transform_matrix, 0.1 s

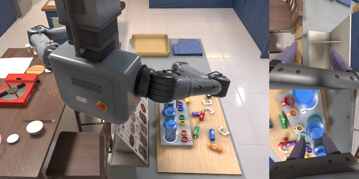R 450 -187 223, 4 2 -100, -32 95 0, 50. L 610 328 389, 52 -22 -83, 19 -91 36, 94. Base. Camera -638 -470 1304, 68 34 -65, 43 -90 -2
right matrix: -0.948 -0.315 0.038 0.450 -0.315 0.949 0.016 -0.187 -0.041 0.003 -0.999 0.223; gripper: 0.050
left matrix: 0.831 0.193 0.522 0.610 0.348 -0.913 -0.215 0.328 0.435 0.360 -0.825 0.389; gripper: 0.094
base: 0.000 0.000 0.000

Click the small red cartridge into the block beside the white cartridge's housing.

right matrix: -0.931 -0.340 0.129 0.471 -0.336 0.940 0.050 -0.217 -0.138 0.003 -0.990 0.241; gripper: 0.046
left matrix: 0.831 0.194 0.522 0.609 0.348 -0.912 -0.216 0.327 0.434 0.361 -0.826 0.389
